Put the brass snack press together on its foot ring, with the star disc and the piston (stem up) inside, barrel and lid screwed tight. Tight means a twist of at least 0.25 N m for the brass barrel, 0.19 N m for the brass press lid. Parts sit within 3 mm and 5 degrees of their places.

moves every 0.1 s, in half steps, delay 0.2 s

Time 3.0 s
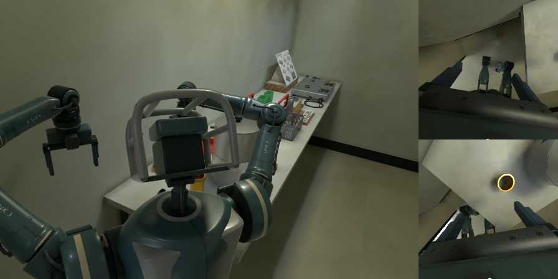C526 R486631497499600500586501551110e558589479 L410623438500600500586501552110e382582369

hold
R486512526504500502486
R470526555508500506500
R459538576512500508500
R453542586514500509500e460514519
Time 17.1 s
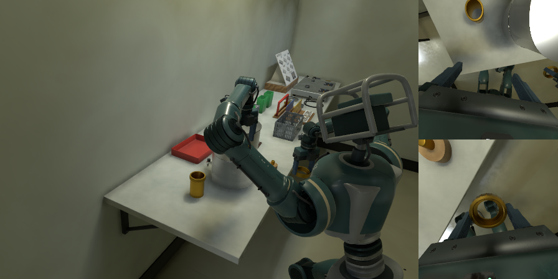C526 R621680547500600500594500534075e694609560 L538623498499600500581501559110e517582427

B501495500
hold
hold
hold
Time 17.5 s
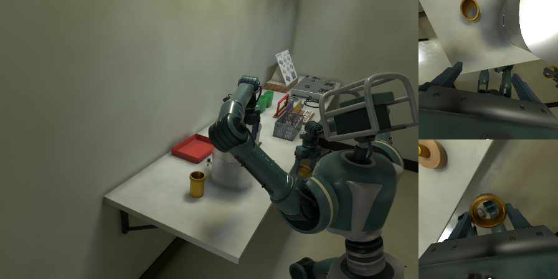C526 R623680550500600500594500534075e695609561 L540623500500600500581501559110e518582428

hold
hold
R506500529
R511502562
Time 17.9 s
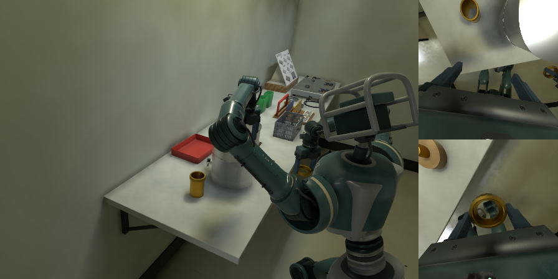C526 R623680550500600500594500534075e695609561 L540623500500600500581501559110e518582428

R517504587
R518504599
R511502604
R500502606e483500508
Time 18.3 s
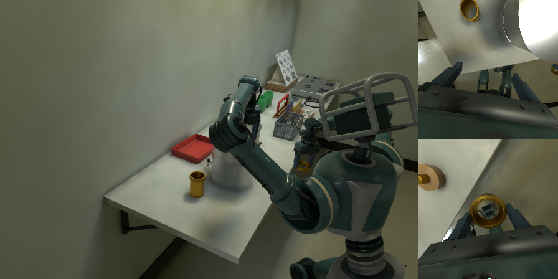C526 R626681566500600499594501534075e700613561 L540623500500600500581500559110e518582428

R477504602e455492517
R454504595e430490523
R432506581
R416504567
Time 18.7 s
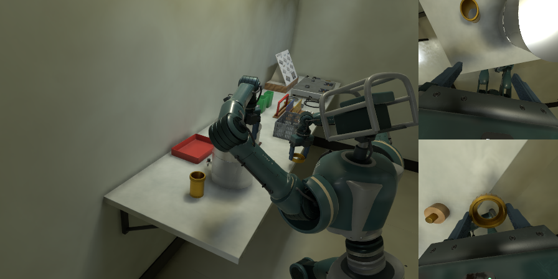C526 R624682585500600499594500534075e696613563 L540623500499600500581501559110e518581428

R409504555
R408502546
R421502536
R440502525
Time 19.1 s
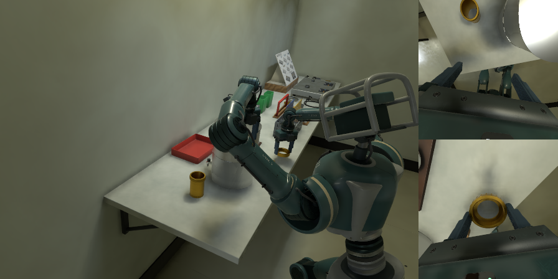C526 R605683601500600499594500534075e671614568 L540623500499600500581501559110e518582428

R465500513
hold
hold
R498498499
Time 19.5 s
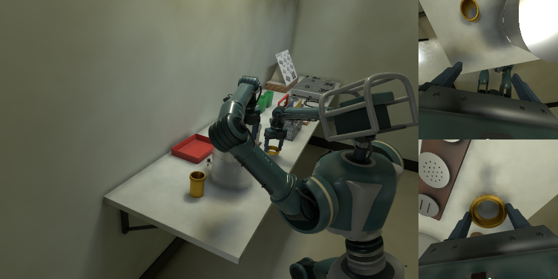C526 R597684605500600500594500534075e662616568 L540623500500600500581501559110e518582428

R498500499
R499510497
R499522497
R501528498e497506501
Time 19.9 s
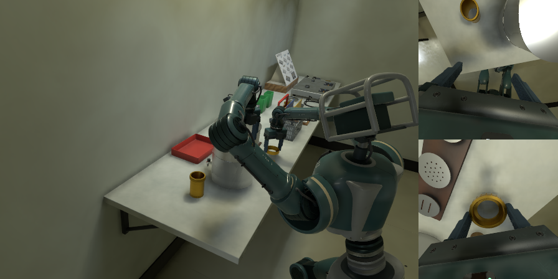C526 R597685604500600500594500534075e662616568 L540623500500600500581501559110e518582428

R501530498e497506501
R501524498
R500518500
hold
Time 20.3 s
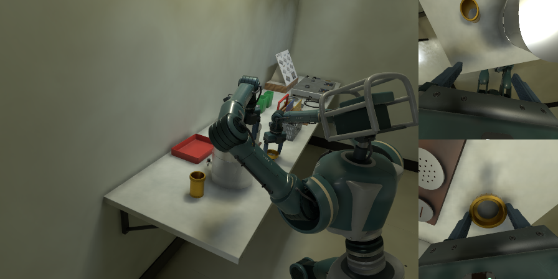C526 R597691604500600500594500534075e661618569 L540623500500600500581501559110e518581428

hold
hold
R500502500
R500504500
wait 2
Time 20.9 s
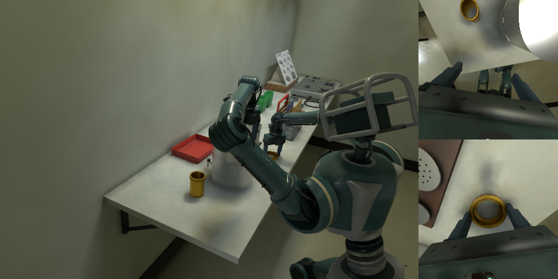C526 R597692604500600500594500534075e661619569 L540623500500600500581501559110e518581428

R500502500500500500514
R500500500
hold
hold
hold
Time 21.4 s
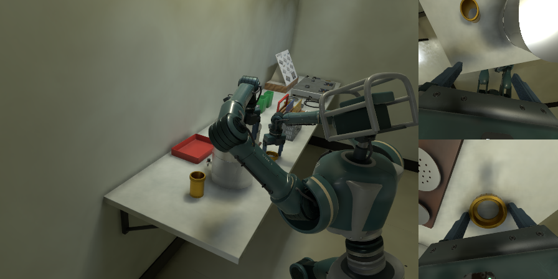C526 R597692604500600500594500534089e661619569 L540623500500600500581501559110e518581428

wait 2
R500468500504498502487
R497434505507496503500
R486416525515494507500
R475422550523490508500
R459450578527486513500
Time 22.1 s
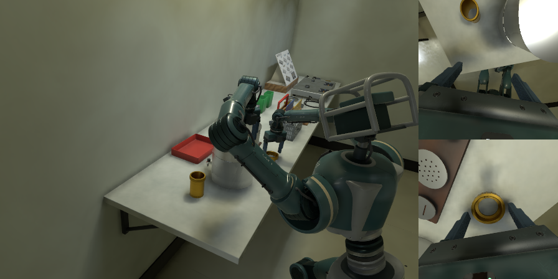C526 R597683605498600504593501536076e663614568 L540623500500600500581501559110e518581428

R448480597528486515500
R447498605530486516500
R446500603531486514500
R454500585525488512500
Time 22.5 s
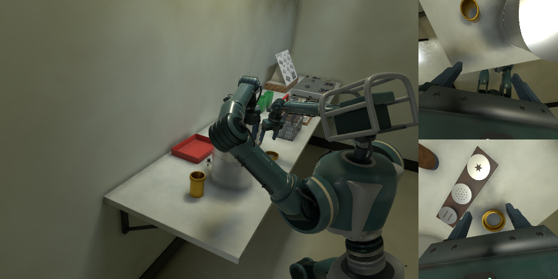C526 R588674622488597522590501544076e655616567 L540623500500600500581501559110e518581428

R466500564520492509500
R481500535513496506500
R494502513505498503500
R499502502
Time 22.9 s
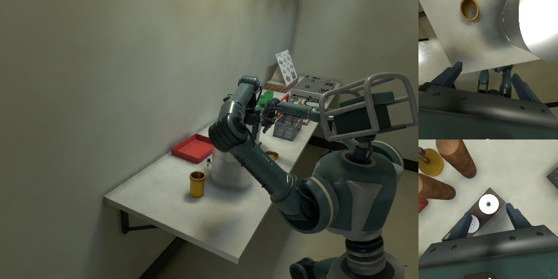C526 R580674638479591536586500551076e646621566 L540623500500600500581501559110e518581428

hold
R499504502
R497522501
R497542503
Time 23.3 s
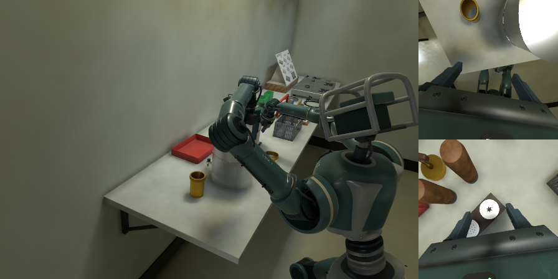C526 R579674639478590538586500552076e646621566 L540623500500600500581501559110e518581428

R497554503
R497556503
R497548501
R498536499
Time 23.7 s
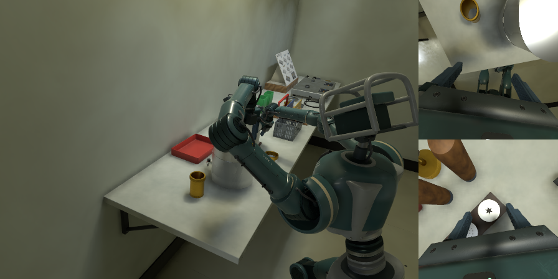C526 R579681640478590538586500552076e644625566 L540623500500600500581501559110e518581428

R498520499
hold
hold
hold
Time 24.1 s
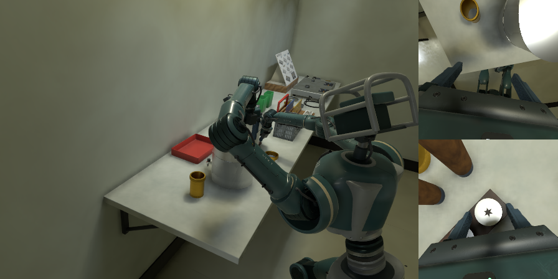C526 R578689640478590538586499552076e643630566 L540623500500600500581501559110e518581428

R502500501500500500469
hold
R500500500
hold
hold
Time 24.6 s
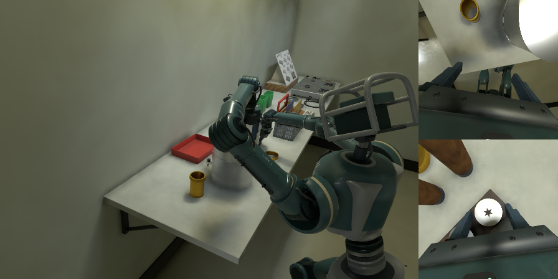C526 R579689640478590538586499552067e643630566 L540623500500600500581501559110e518581428

hold
R500496500
R501470498e503476499
R503444493499500502500
R514444474
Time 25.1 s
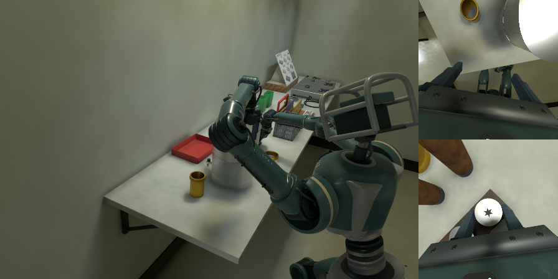C526 R578689640478590538586500552057e643628566 L540623500500600500581501559110e518582428

R527466451
R539480434500498500500
R547490418
R550498406498498499500
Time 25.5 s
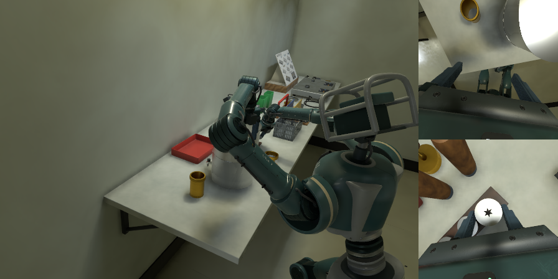C526 R582679633477590538586500552057e657617568 L540623500500600500581501559110e519582428

R551500404498498499500
R547500414
R538500432
R526500453e538506498
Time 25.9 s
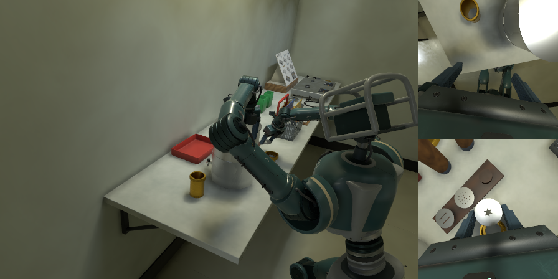C526 R592678613476590537585501553057e675611567 L540623500500600500581500559110e519582428

R513500477
R503502495500498500500
hold
R500500500
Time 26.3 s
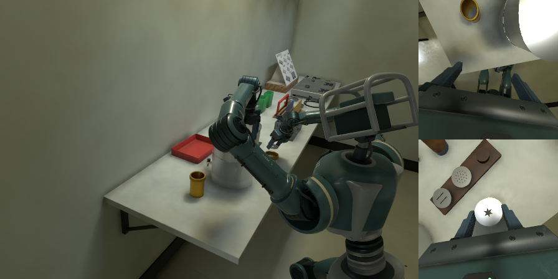C526 R597678605476590537585501553057e681611566 L540623500500600500581501559110e518581428

R500504500
R499516502
R498530504
R499534502
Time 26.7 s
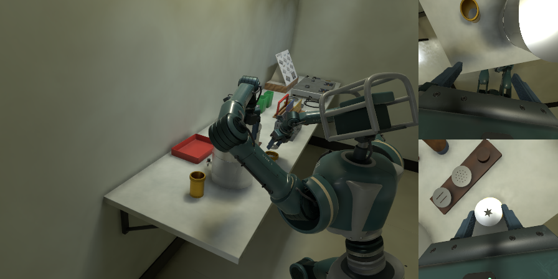C526 R597678605476590537584501554057e681612566 L540623500500600500581501559110e518581428

R500532500
R500526500
R500518500
R500510500
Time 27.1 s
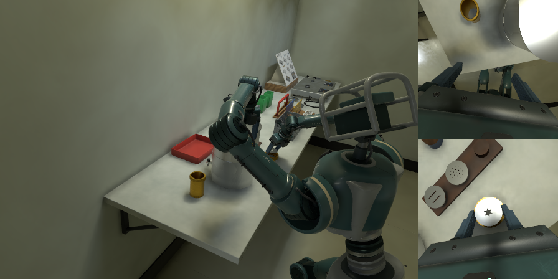C526 R597685605476590537584501554057e679614567 L540623500500600500581501559110e518581428

hold
hold
R500500500500500500513
hold
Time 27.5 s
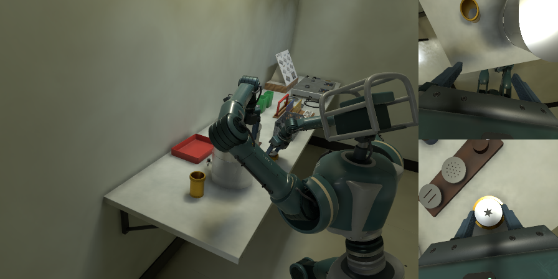C526 R597688605476590537584500554057e679615568 L540623500500600500581501559110e518581428

hold
R500498500
hold
hold
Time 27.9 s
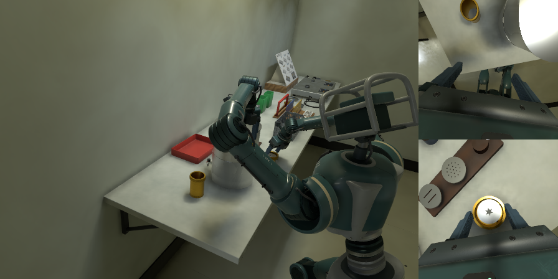C526 R597688605476590537584500554070e679615568 L540623500500600500581501559110e518581428

hold
R500472500495500496474
R502442496490500493500
R499420482485500489500
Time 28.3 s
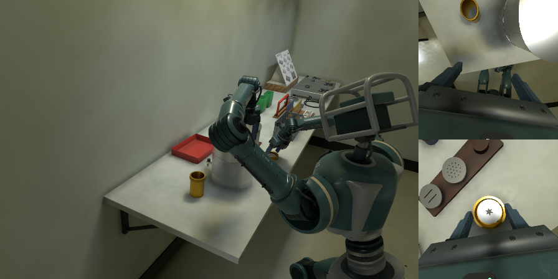C526 R597687605476590536584500554069e679615568 L540623500500600500581501559110e518581428

R498418466480500486500
R491442434474500484500e471464491
R488472406472500480500e464470492
R486494397472500480500e459478494
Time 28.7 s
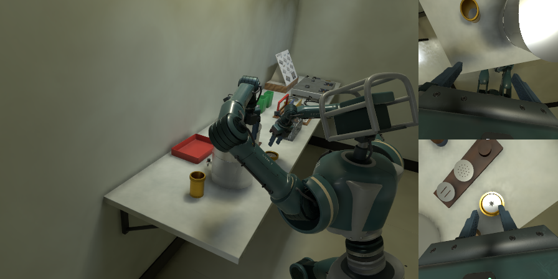C526 R596671600484595525584500554044e677609566 L540623500500600500581501559110e518581428

R487500399475500482500e461490498
R488502415478500485500e468494498
R492502437483500490500
R495500467
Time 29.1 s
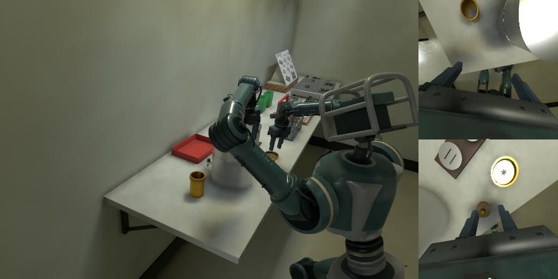C526 R593669579497600506584499554044e669605565 L540623500500600500581501559110e518582428

R499500488496500498500
hold
hold
R499522502
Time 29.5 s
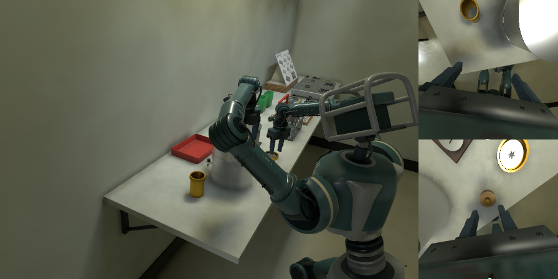C526 R592669573500600500584500554044e666604565 L540623500500600500581501559110e518581428

R497544501
R497556501
R497556501
R500548500
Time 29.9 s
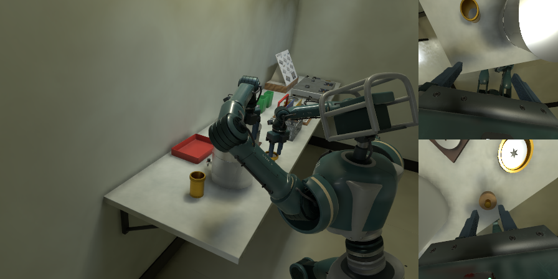C526 R592675573500600500584500554044e665606565 L540623500500600500581501559110e518582428

R500536500
R500520500
hold
hold
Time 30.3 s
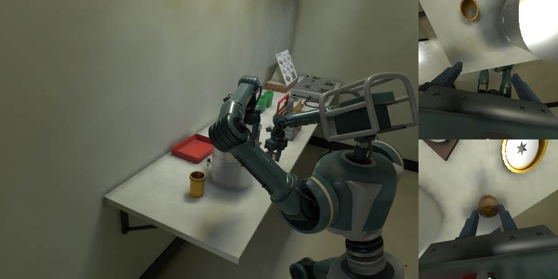C526 R592684573500600500584500554044e664611567 L540623500500600500581501559110e518581428

hold
R499498502500500500464
hold
hold
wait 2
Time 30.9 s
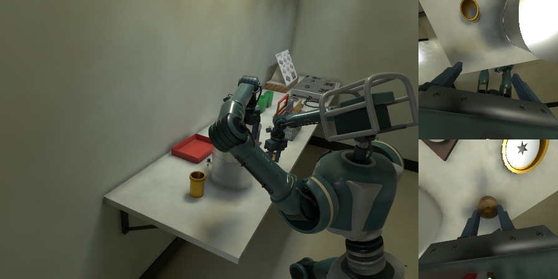C526 R592684573500600500584500554034e664611567 L540623500500600500581501559110e518581428

hold
hold
hold
R500486500
R500460500e503476493
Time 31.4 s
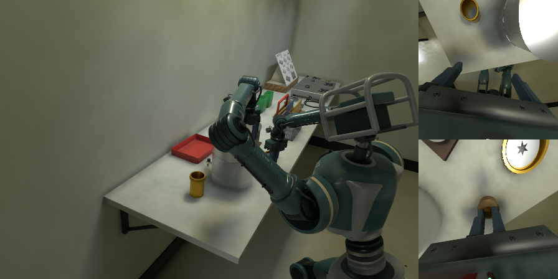C526 R592684573500600500584500554016e664611567 L540623500500600500581501559110e518581428

R503440512500502500500
R506434536
R510450564500504500500
R513476585500504500500
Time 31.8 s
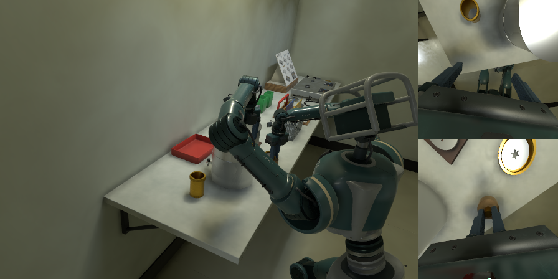C526 R592674576500600500585500553016e665606566 L540623500500600500581501559110e518581428

R515494593500504500500
R513500592501504498500
R511500582503504499500
R509502566502504501500
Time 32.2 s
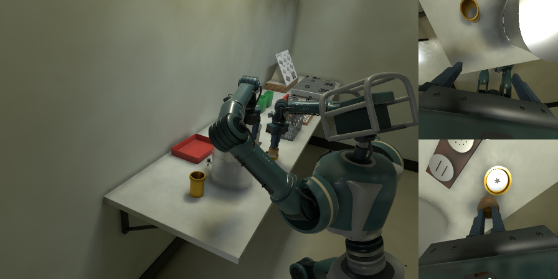C526 R595670595500600499586500550016e664609567 L540623500500600500581501559110e518581428

R507500543
R502500519
hold
hold
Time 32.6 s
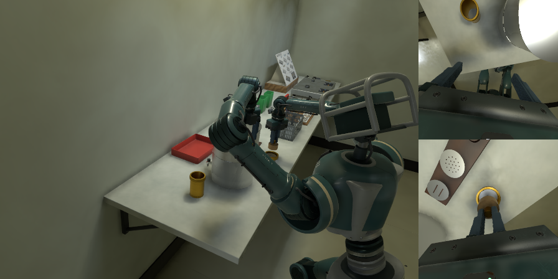C526 R597671605500600500587500549016e662611567 L540623500500600500581501559110e518581428

hold
R501518498
R502534496
R501544498
R500544500e497512503
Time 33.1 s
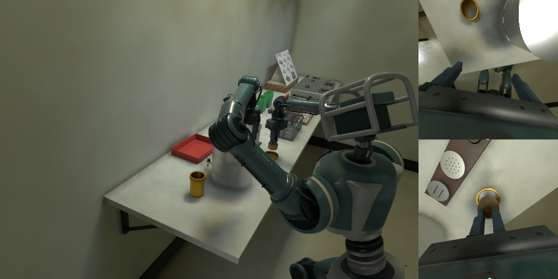C526 R597673604500600500587500549016e662613567 L540623500500600500581500559110e518581428

R501540498
R501530498
R500516500
hold
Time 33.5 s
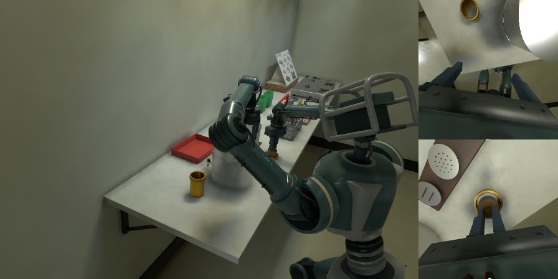C526 R597681604500600500587500549016e662615568 L540623500500600500581501559110e518582428

hold
R500502500500500500518
hold
hold
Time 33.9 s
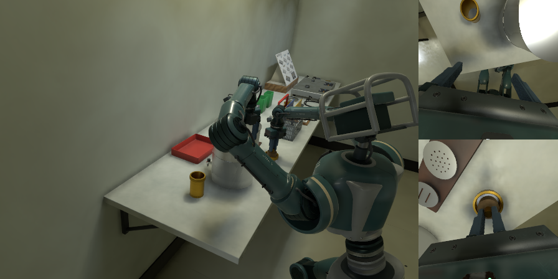C526 R597683604500600500587500549019e662616568 L540623500500600500581501559110e518582428

R500498500
hold
hold
hold
hold
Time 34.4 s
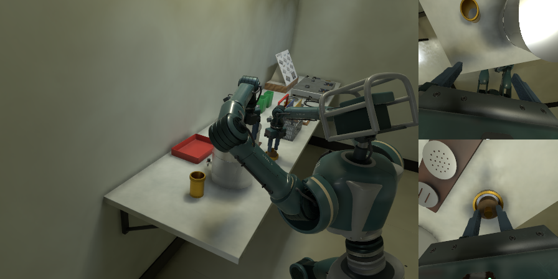C526 R597683604500600500587500549034e662616568 L540623500500600500581501559110e518582428

L474514508505498504478
L448530518511498510500
L426544523515496511500
L415548527518496513500e477530483
L408550528519496516500e478530481
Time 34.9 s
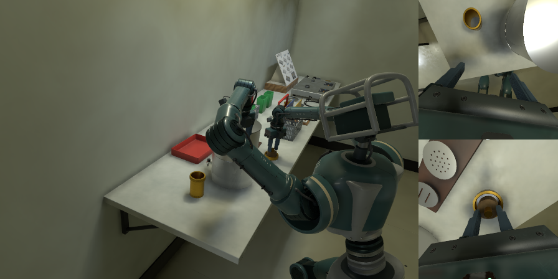C526 R597683604500600500587500549034e662616568 L530628503494600506580501561092e515585427

L408552528519496516500e477532483
L412556528519496516500e478534485
L419562527519496516500e478536485
L435572521519496516500e480536486
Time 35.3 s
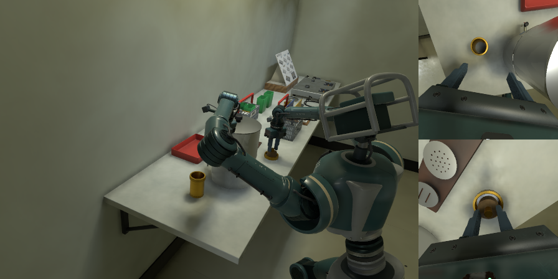C526 R597683604500600500587500549034e662616568 L511640509484597520578500563088e510592423

L451580515517496515500
L469572510514496513500
L481554507511496510500e483538494
L491528505506498505500e486530496
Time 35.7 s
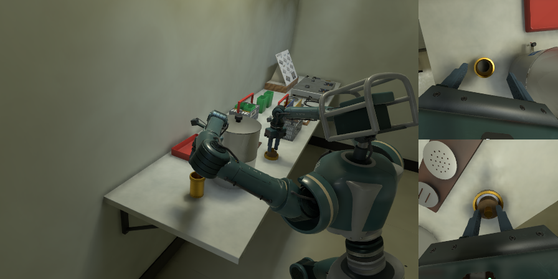C526 R597683604500600500587500549034e662616568 L500655513474591531576500565088e507599421

hold
hold
hold
L499522497
L500544496
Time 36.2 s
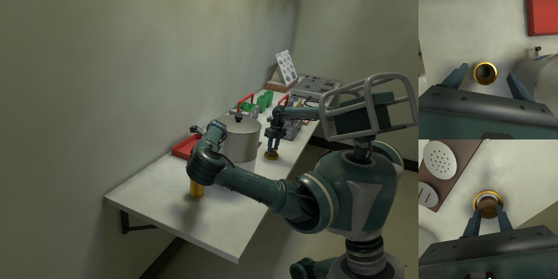C526 R597683604500600500587500549034e662616568 L499659514471590533576500565088e505603420

L500558496
L499558497e488532501
L499552497e489532504
L500538500
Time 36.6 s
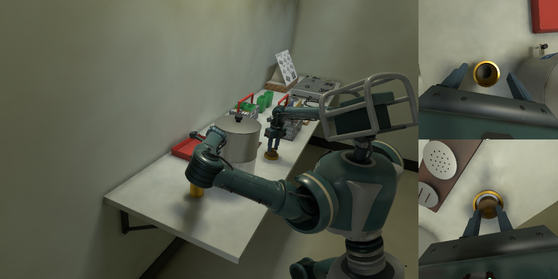C526 R597683604500600500587500549034e662616568 L499668513472590533576500565088e503608421

L502518501
L500506500
hold
hold
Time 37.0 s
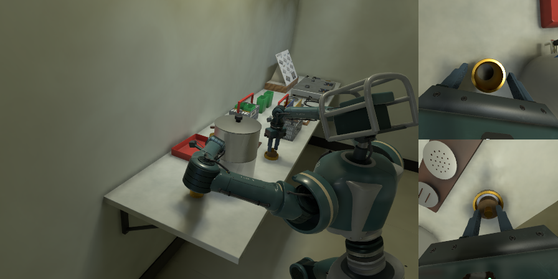C526 R597683604500600500587500549034e662616568 L499675513472590533576500565088e502611421

L500500500500500500466
hold
hold
hold
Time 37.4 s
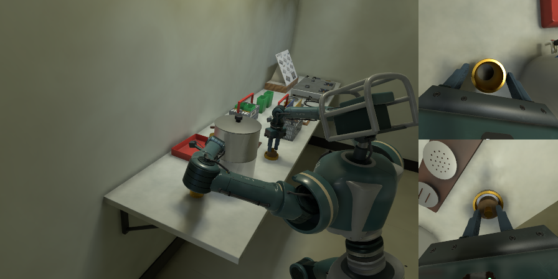C526 R597683604500600500587500549034e662616568 L499675513472590533576500565079e502611421

hold
hold
R500496500 L500496500
R500472500500502500500 L501468498500494500500
R500444500500504500500 L505440494500486500500
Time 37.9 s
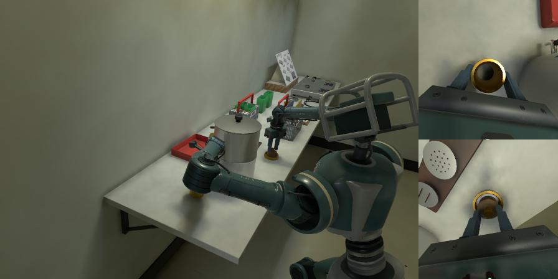C526 R597683604500600500587500549034e662616568 L499675513472590533576500565067e502611421

R500418500500504500500 L532436473502466501500
R500406500500506500500 L561454449500448500500
R500400500500506500500 L577474434499438502500e515462507
R502402501500506500500 L584490428500434500500e516462518
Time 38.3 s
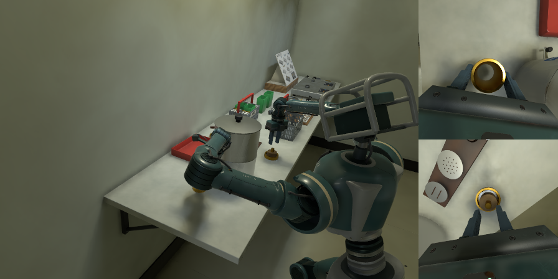C526 R597667604500600500589500546034e662610566 L505664507465590526559500581067e504605420

R500414500500504500500 L589500427500432500500e517460525
R498432499500504500500 L589500427500434500500e518460533
R500462500 L579500433500442500500e519464531
L565498446500452500500
